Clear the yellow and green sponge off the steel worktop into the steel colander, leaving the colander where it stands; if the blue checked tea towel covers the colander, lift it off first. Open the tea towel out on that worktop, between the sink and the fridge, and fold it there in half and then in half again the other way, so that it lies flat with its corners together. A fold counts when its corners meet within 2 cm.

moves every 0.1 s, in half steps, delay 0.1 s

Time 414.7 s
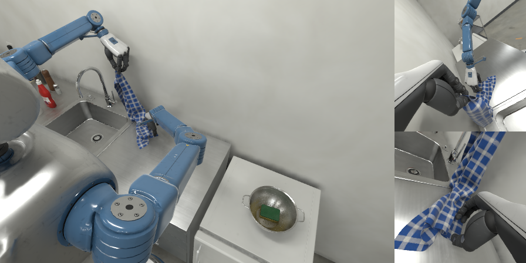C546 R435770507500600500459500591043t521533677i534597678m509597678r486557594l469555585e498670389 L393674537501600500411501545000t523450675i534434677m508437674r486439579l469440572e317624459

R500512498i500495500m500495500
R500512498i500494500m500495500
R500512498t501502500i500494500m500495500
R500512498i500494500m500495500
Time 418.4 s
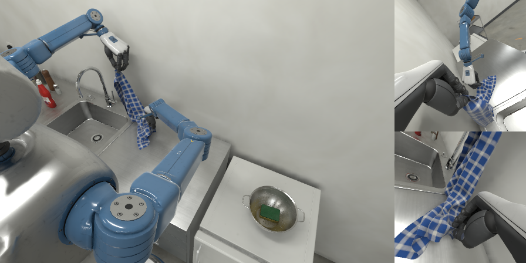C546 R435756508500600502456498590000t521547675i535566677m511568677r486561579l469560572e508663389 L393671538501600500411501545000t523450675i534434677m508437674r486439579l469440572e317623459

R548426462498478500500 L514486489
R548424460498478500500 L513484487
R548424460496478502500e551466486 L513482485
R548426460496478500500 L513482487
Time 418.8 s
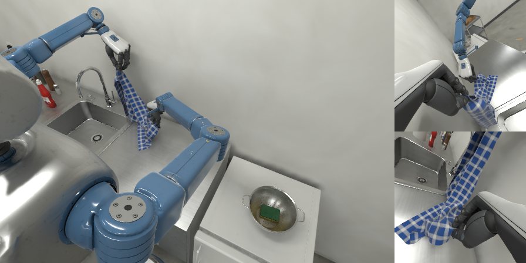C546 R444743502500600503444498583000t521547675i535566677m511568677r486561579l469560572e520658385 L396669536501600500411501545000t523450675i534434677m508437674r486439579l469440572e317623459

R550426464498478500500 L513482487
R550426464496476500500 L515482487
R554424463496480500500 L515482487e522492507
R556420463496484502500 L515484487e522492507
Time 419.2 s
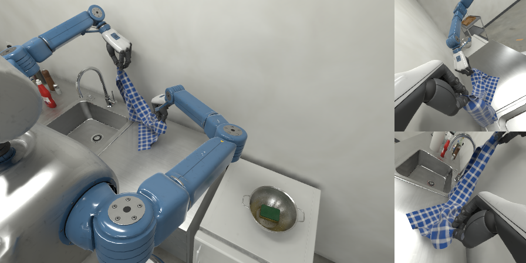C546 R454728495500600502431499573000t521547675i535566677m511568677r486561579l469560572e533651380 L398666535501600500411501545000t523450675i534434677m508437674r486439579l469440572e317622459

R560416465498488502500 L515484487e522494507
R562416465498488500500 L515484487e524494509
R562416465496488500500 L517480487
R563412467496488500500 L519478487
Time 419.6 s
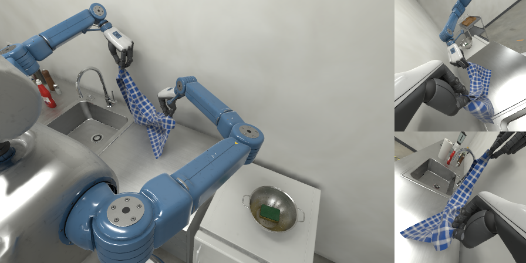C546 R466712488500600502425498566000t521547675i535566677m511568677r486561579l469560572e544644373 L402663533501600500411500545000t523450675i534434677m508437674r486439579l469440572e318620459

R563416467496488500500e527464481 L519480487
R565416467498488500500e525460485 L521480487
R563416467498486500500 L521478487
R563414467498486500500 L523480487
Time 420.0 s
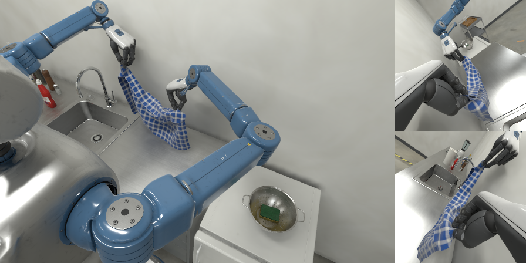C546 R480694482499600502419498559000t521547675i535566677m511568677r486561579l469560572e553636366 L406659531501600500411501545000t523450675i534434677m508437674r486439579l469440572e319619460

R563416467496488500500 L523480487
R565416467496488500500 L523480487
R565418467496488500500e512466489 L521478487
R569420471498488500500e510460494 L521478487
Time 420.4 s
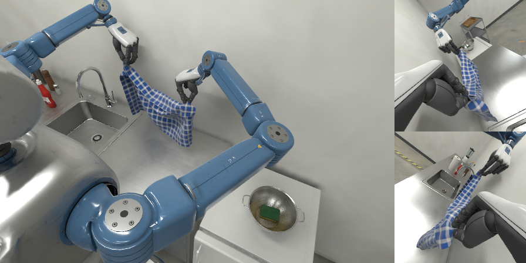C546 R493677475499600501414499551000t521547675i535566677m511568677r486561579l469560572e559629360 L411656529501600500411501545000t523450675i534434677m508437674r486439579l469440572e321618460

R567428475498490500500 L521480487
R565438479 L521480487
R561446481 L521480487
R563450485 L521480487
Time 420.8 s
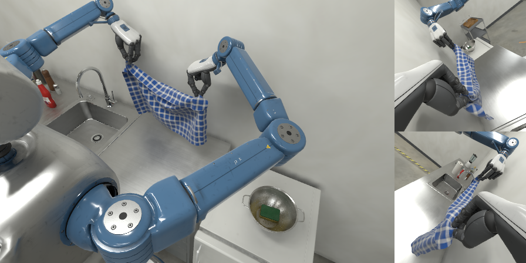C546 R507662471499600501411498546000t521547675i535566677m511568677r486561579l469560572e563623356 L415652527501600500411501545000t523450675i534434677m508437674r486439579l469440572e324616461

R565454485 L521480487
R565460487 L523480487e530486507
R553466487 L521480487
R540472490 L517482487
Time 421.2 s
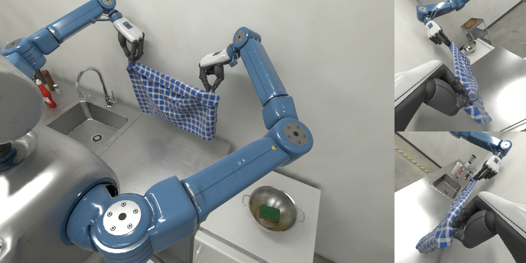C546 R520653468499600501411498546000t521547675i535566677m511568677r486561579l469560572e565619353 L420648526501600500411501545000t523450675i534434677m508437674r486439579l469440572e326614461

R522486493 L510490492
hold
hold
R498498498500498498500 L498498496
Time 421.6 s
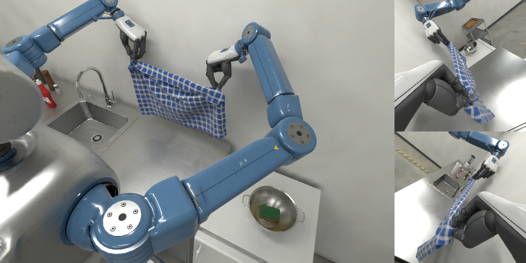C546 R526649467498600500411498546000t521547675i535566677m511568677r486561579l469560572e565617352 L422646524501600500411501545000t523450675i534434677m508437675r486439579l469440572e327613462

hold
hold
hold
hold
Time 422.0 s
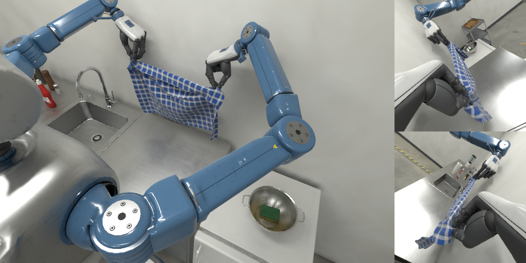C546 R525649468499600500411499545000t521547675i535566677m511568677r486561579l469560572e565617352 L422646525501600500411501545000t523450675i534434677m508437675r486439579l469440572e327613462

hold
hold
hold
hold
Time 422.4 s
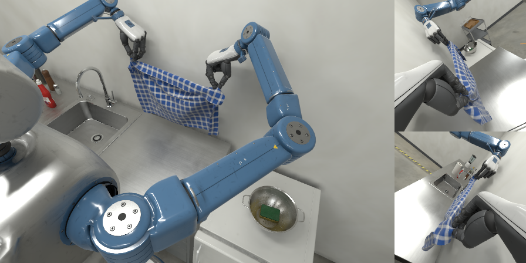C546 R526649468499600500411499545000t521547675i535566677m511568677r486561579l469560572e565617352 L422646524501600500411501545000t523450675i534434677m508437675r486439579l469440572e327613462

hold
hold
hold
hold
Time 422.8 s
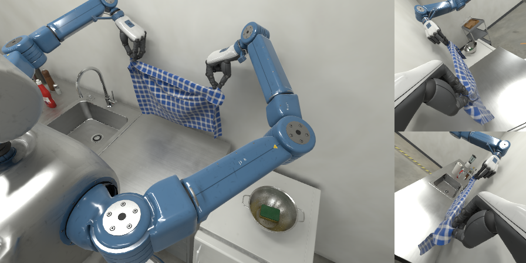C546 R526649468499600500411499545000t521547675i535566677m511568677r486561579l469560572e565617352 L422646524501600500411501545000t523450675i534434677m508437675r486439579l469440572e327613462

hold
hold
hold
hold
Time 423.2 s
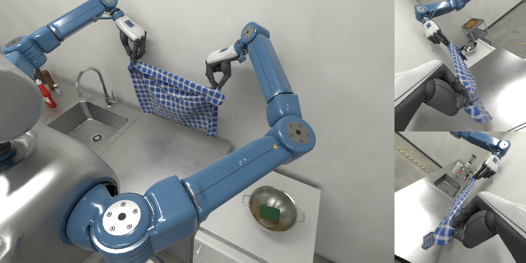C546 R526649468499600500411499545000t521547675i535566677m511568677r486561579l469560572e565617352 L422646524501600500411501545000t523450675i534434677m508437675r486439579l469440572e327613462

hold
hold
hold
hold
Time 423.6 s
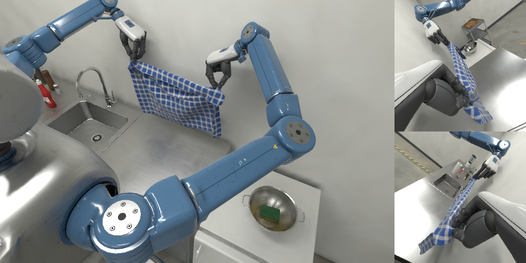C546 R526649468499600500411499545000t521547675i535566677m511568677r486561579l469560572e565617352 L422646524501600500411501545000t523450675i534434677m508437675r486439579l469440572e327613462

hold
hold
hold
hold
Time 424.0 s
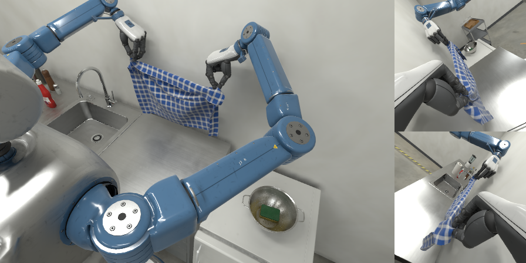C546 R526649468499600500411499545000t521547675i535566677m511568677r486561579l469560572e565617352 L422646524501600500411501545000t523450675i534434677m508437675r486439579l469440572e327613462

hold
hold
hold
hold
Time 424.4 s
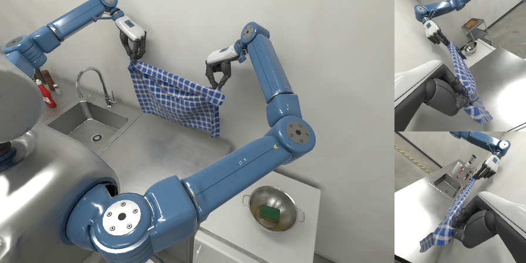C546 R526649468499600500411499545000t521547675i535566677m511568677r486561579l469560572e565617352 L422646524501600500411501545000t523450675i534434677m508437675r486439579l469440572e327613462

hold
hold
hold
R500514494 L496514492
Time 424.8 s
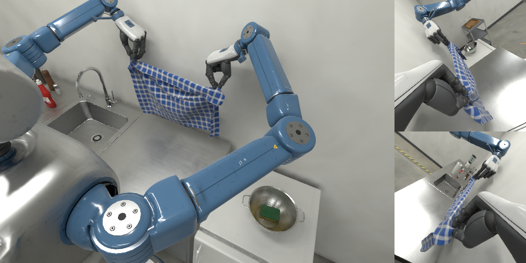C546 R526649468499600500411499545000t521547675i535566677m511568677r486561579l469560572e565617352 L422646524501600500411501545000t523450675i534434677m508437675r486439579l469440572e327613462

R498534492 L493532486
R496558492 L489546482
R494570494 L487548483
R494580492 L487552483
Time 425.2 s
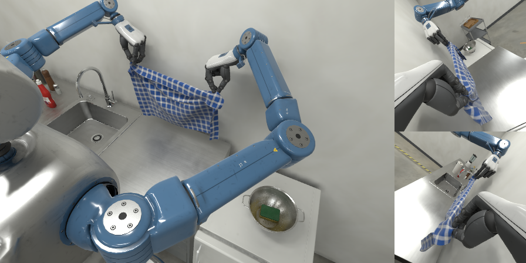C546 R525658467499600500411499545000t521547675i535566677m511568677r486561579l469560572e566623351 L421654522501600500411500545000t523450675i534434677m508437675r486439579l469440572e322618460

R492582492 L487552481
R494582492 L487552479
R494582490e498538496 L487552477
R491582486 L485550473e484524495
